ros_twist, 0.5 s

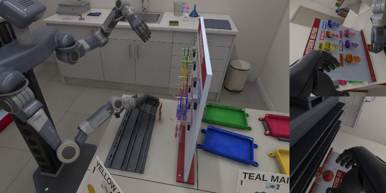R 607 91 76, 90 -4 -44, 5 100 0, 63, tips 15 8 125, 21 85 126, 4 86 125, -12 86 121, -27 88 109. L 501 341 382, 60 0 -80, -30 93 -22, 64, tips 15 -7 125, 21 -86 126, 4 -86 125, -12 -86 122, -27 -89 109. Base. Camera 705 -726 788, -15 78 -60, 98 18 0

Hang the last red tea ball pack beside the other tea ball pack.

right_twist: {linear: {x: 0.042, y: 0.000, z: -0.018}, angular: {x: 0.00, y: 0.00, z: -0.05}}
right_gripper: {position: 0.063}
right_thumb: {thumb_x: 0.000, thumb_y: 0.000, thumb_z: 0.000}
right_index: {index_x: 0.000, index_y: 0.000, index_z: 0.000}
right_middle: {middle_x: 0.000, middle_y: 0.000, middle_z: 0.000}
right_ring: {ring_x: 0.000, ring_y: 0.000, ring_z: 0.000}
right_little: {little_x: 0.000, little_y: 0.000, little_z: 0.000}
left_twist: {linear: {x: 0.000, y: 0.000, z: 0.000}, angular: {x: 0.00, y: 0.00, z: 0.00}}
left_gripper: {position: 0.063}
left_thumb: {thumb_x: 0.000, thumb_y: 0.000, thumb_z: 0.000}
left_index: {index_x: 0.000, index_y: 0.000, index_z: 0.000}
left_middle: {middle_x: 0.000, middle_y: 0.000, middle_z: 0.000}
left_ring: {ring_x: 0.000, ring_y: 0.000, ring_z: 0.000}
left_little: {little_x: 0.000, little_y: 0.000, little_z: 0.000}
cmd_vel: {linear: {x: 0.000, y: 0.000}, angular: {z: 0.000}}
